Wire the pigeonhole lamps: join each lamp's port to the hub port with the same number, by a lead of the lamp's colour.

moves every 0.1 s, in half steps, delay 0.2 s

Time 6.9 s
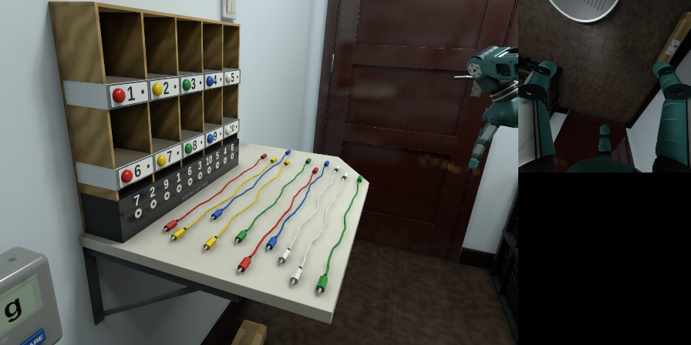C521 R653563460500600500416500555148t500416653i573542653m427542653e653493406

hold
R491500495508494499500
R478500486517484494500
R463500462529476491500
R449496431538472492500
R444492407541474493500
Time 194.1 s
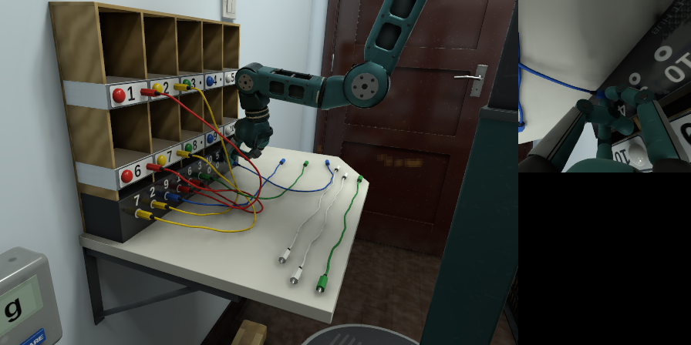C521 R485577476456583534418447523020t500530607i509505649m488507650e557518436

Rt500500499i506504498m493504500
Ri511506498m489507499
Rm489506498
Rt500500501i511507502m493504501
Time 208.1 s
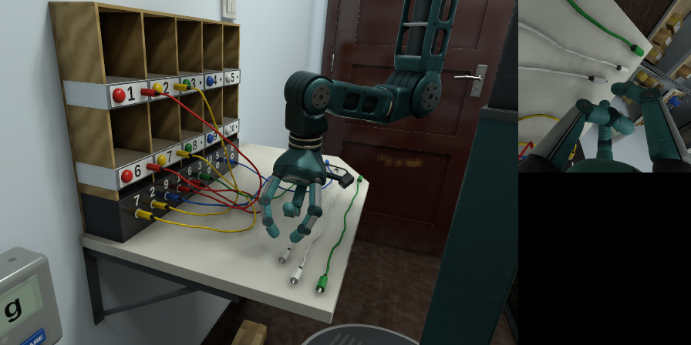C521 R515576380480583448469445423030t500530607i517510652m482510653e579520429

R502538503
R500526500
R500516500
hold
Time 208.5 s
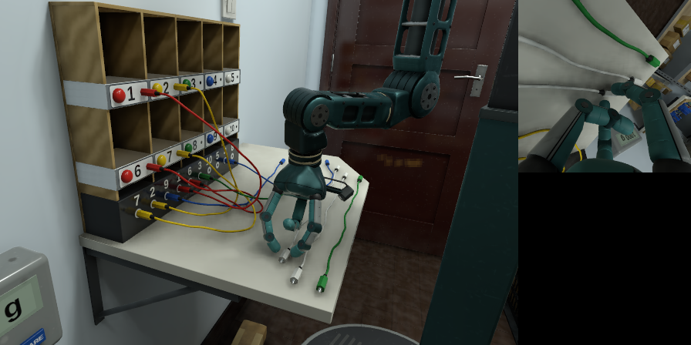C521 R516585381481586452468449420031t500530607i517510652m482510653e578520429

hold
R503500501
R503498501i499500501m500500501
R503498501
hold
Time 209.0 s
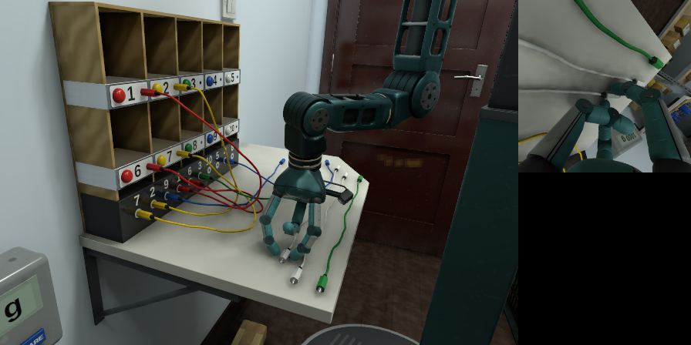C521 R516585381481586452468448421030t500530607i517510652m482510652e578520429

hold
R500498500i500500499m500500499
Ri492495499m508495499
Ri478487487m522487487
Ri478488486m522488486
Ri479488485m521488485
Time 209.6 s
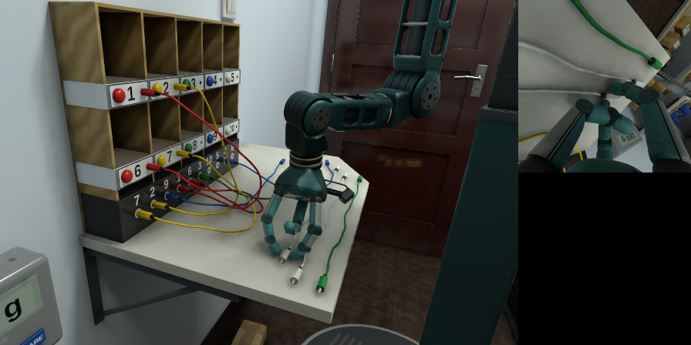C521 R516585381481586452468449420028t500530607i516509653m484509653e578520429

Ri479488485m521488485
Ri479488485
hold
Rt500500499
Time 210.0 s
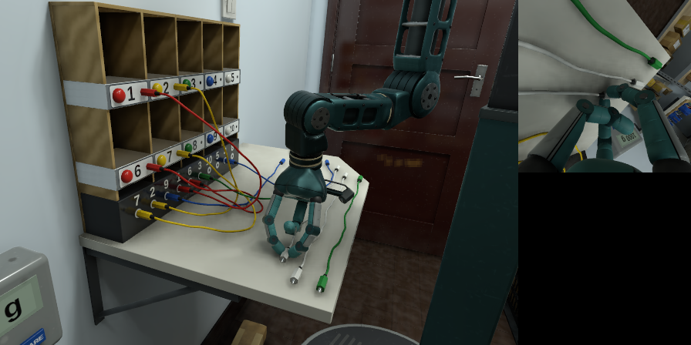C521 R516585381481586452468449420020t500530607i511506651m489507651e578520429

hold
hold
hold
hold
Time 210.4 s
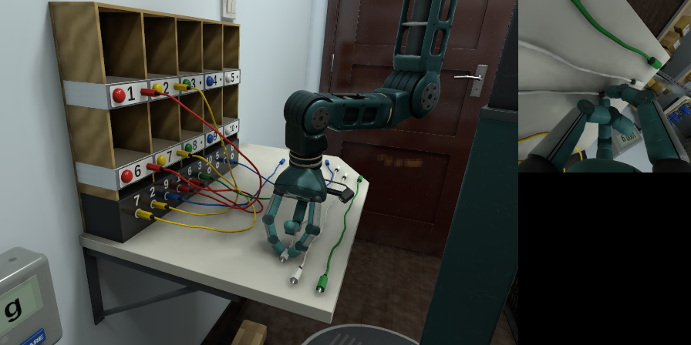C521 R516585381481586452468449421020t500530606i510506651m489506651e578520429

hold
R500500500
R500496500
R500478500
R504456502499506503500
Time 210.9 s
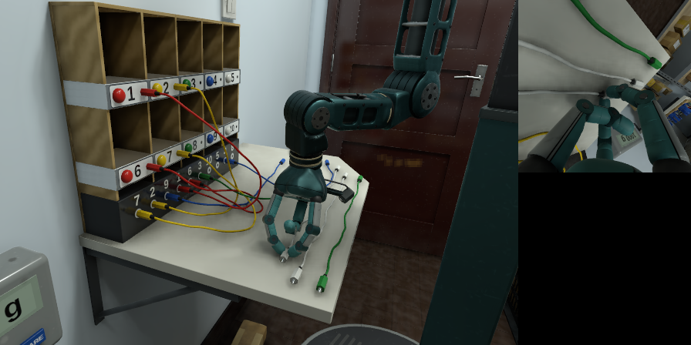C521 R516585381481586452468449420020t500530606i510506651m489506651e578520429

R515432509501528513500
R523412519500550526500
R518394522491560531500
R504384518482564532500
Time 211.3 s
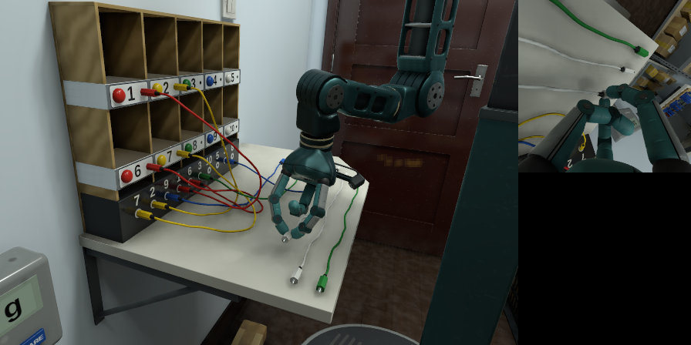C521 R518573383469584456460447425020t500530606i510506651m489506651e582520431

R492384517476566529500
R485398514470566523500
R495446503470564509500
R511500498475558490500
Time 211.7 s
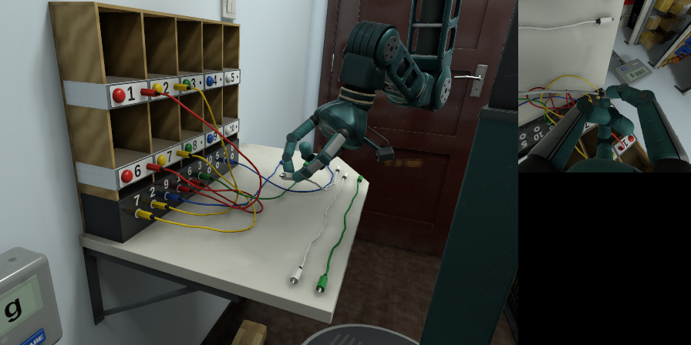C521 R518548387433568470446428458020t500530606i510506651m489506651e590519441

R518552517491546477500
R517586543509534473500
R513592567518528472500
R508584586520528476500
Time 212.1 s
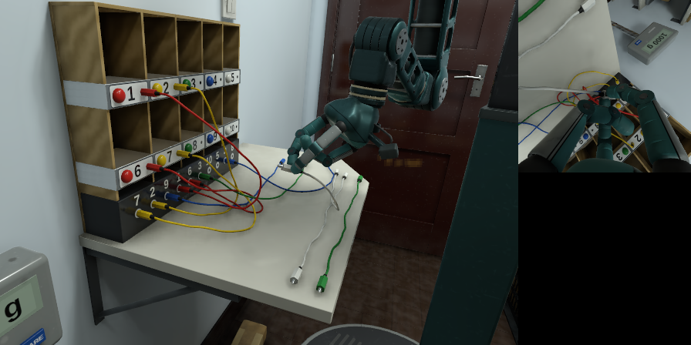C521 R520552391431571490429430490020t500530606i510506651m489506651e589519442

R508572598521528480500
R513562605521528480500
R515550608519530481500
R511540610514532484500
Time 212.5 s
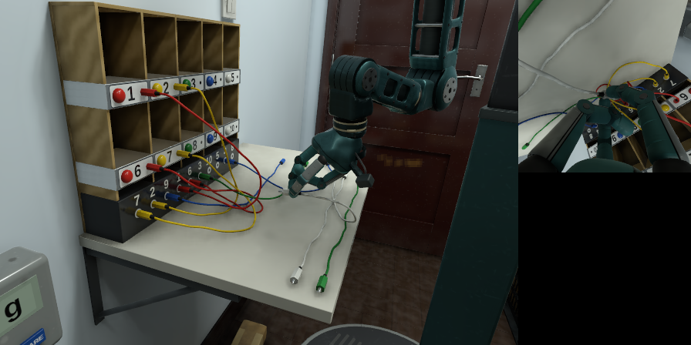C521 R522570411445582515417444497020t500530606i510506651m489506651e592518440

R491516611503534493500
R467492607492534502500
R441466595488526515500
R421452581484518524500
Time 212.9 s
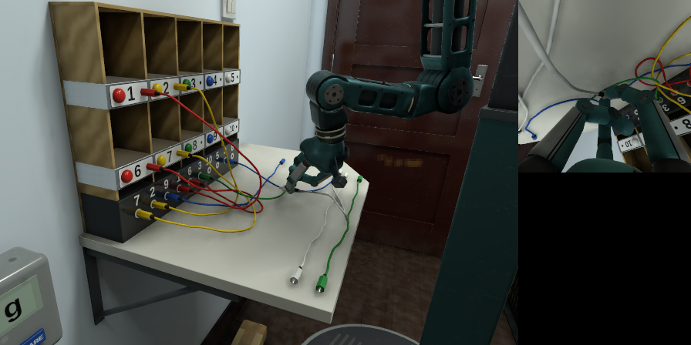C521 R523576436458585532414452516020t500530606i510506651m489506651e597518434

R406450569479508527500
R398464556473498526500
R394498530464492517500
R398526506453488508500
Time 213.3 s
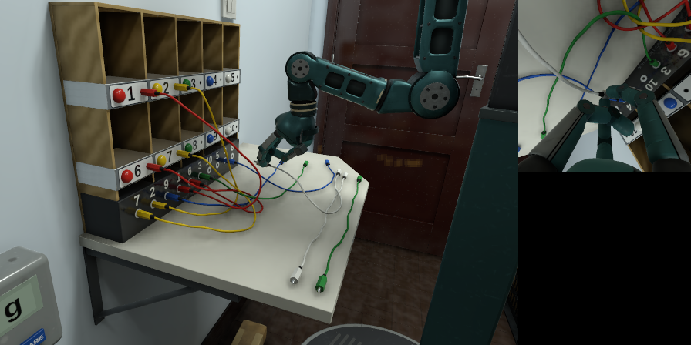C521 R505567452448582523425443533020t500530606i510506651m489506651e587520426

R421536497456490501500
R448534499467498497500
R476520499482500497500
hold
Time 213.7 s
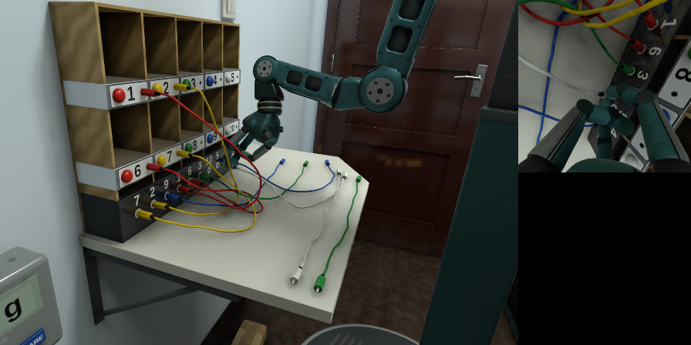C521 R485573453443582494425451545020t500530606i510506651m489506651e566520434

hold
hold
hold
R487512506501504502500
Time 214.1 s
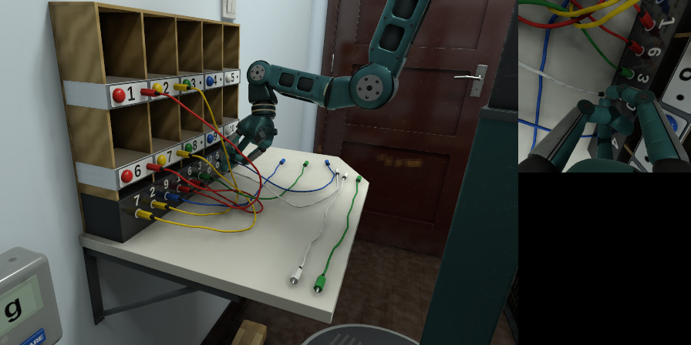C521 R484574453444582490425454547020t500530606i510506651m489506651e561519437

R476520510502506503500
R478512511501504502500
R485502507
R487498506
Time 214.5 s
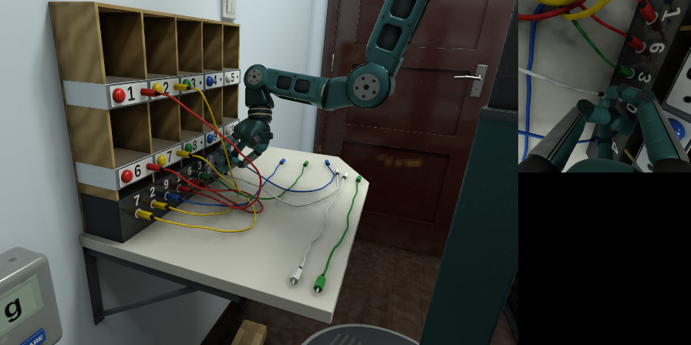C521 R480577454443581492426453549020t500530606i510506651m489506651e560518438

R485498507
hold
hold
hold
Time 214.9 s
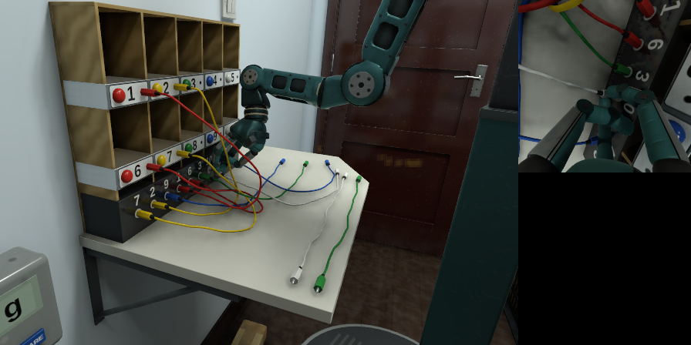C521 R478577455443582492426453549020t500530606i510506651m489506650e557517439

R493498504
hold
R490498506
R487498506
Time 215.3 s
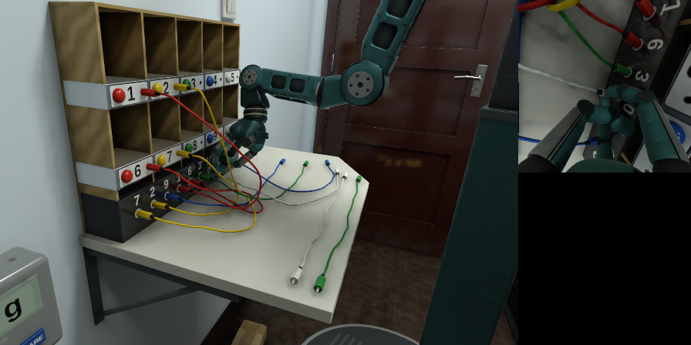C521 R478577455443582492426454549020t500530606i511506651m490506650e557517439

R485496507
R488496507
R491498505
R493500504
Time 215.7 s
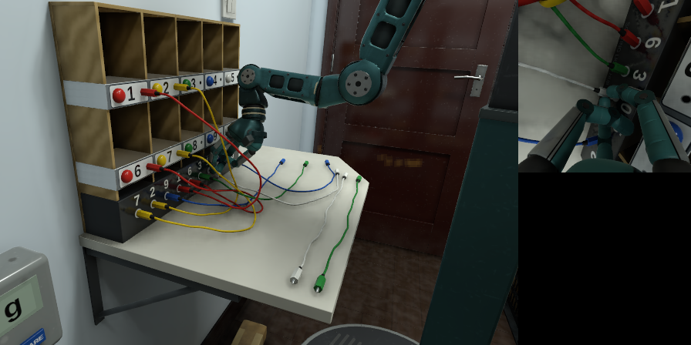C521 R477576456443582492426453549020t500530606i511506651m490506650e556517440

hold
hold
hold
hold
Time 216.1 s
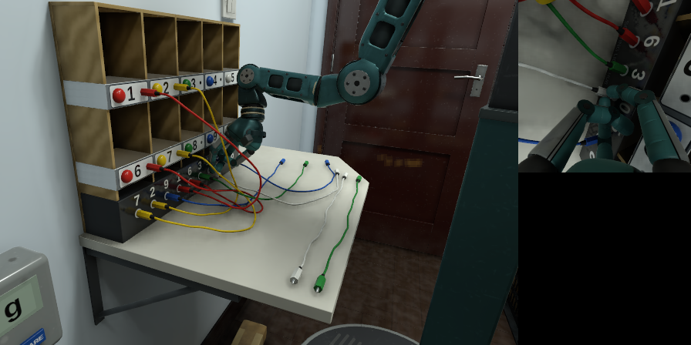C521 R477576456443582492426453549019t500530606i511506651m490506650e555517440

hold
hold
hold
R493500504
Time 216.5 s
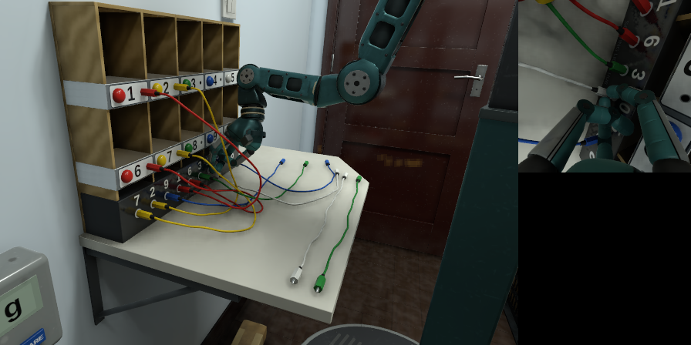C521 R476576456443582492426453549020t500530606i511506651m490506650e555517440

R490500504
R490500504
R491502505
R493502504
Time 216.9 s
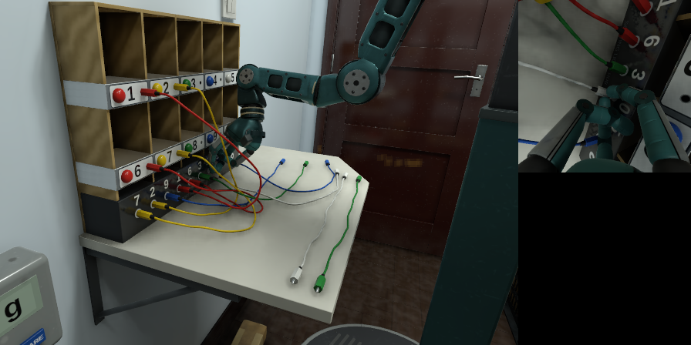C521 R476577456443582492426454549019t500530606i510506651m490506650e555517440

R497500502
R500500500
R505500497
R506500499
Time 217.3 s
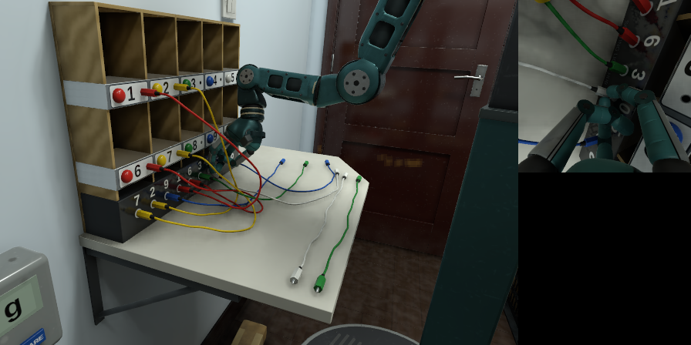C521 R476577456443582492426453549020t500530606i511506651m490506650e555517440

hold
hold
hold
R511502495
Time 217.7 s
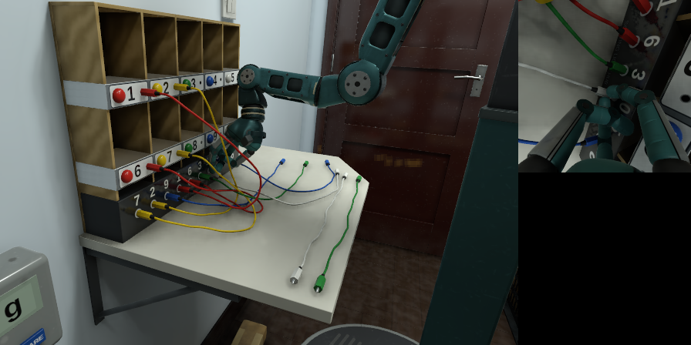C521 R476577456442581492427453549020t500530606i511506651m490506650e556517440

R519502493
R523500491
R524500490
R523500491
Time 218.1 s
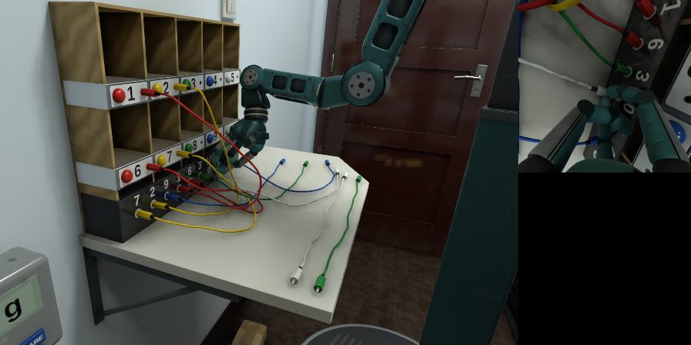C521 R479577455443581492427453549019t500530606i511506651m490506650e558518439

R516500492
R510500496
hold
hold
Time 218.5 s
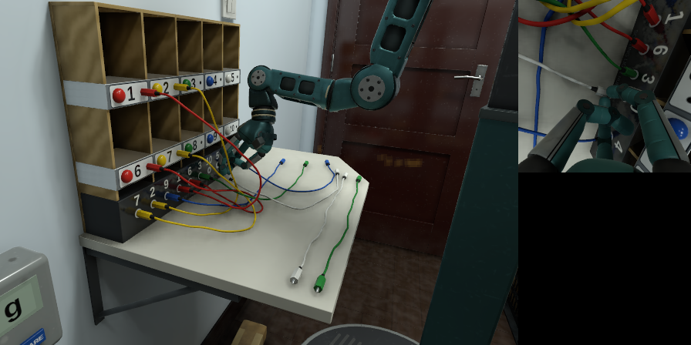C521 R483577453443581492427453549020t500530606i511506651m490506650e562519437

hold
R507502496508502498500
R515506493519504493500
R514516492536506485500
R506524491545510482500
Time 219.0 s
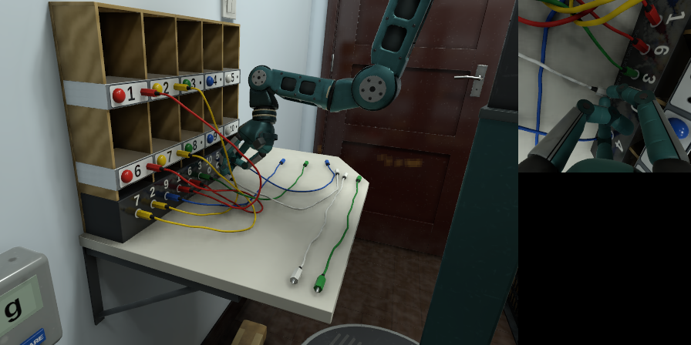C521 R484577453443582494427453548019t500530606i511506651m490506650e563519436

R501530494536508485500
R499530498519504493500
R500520500
hold
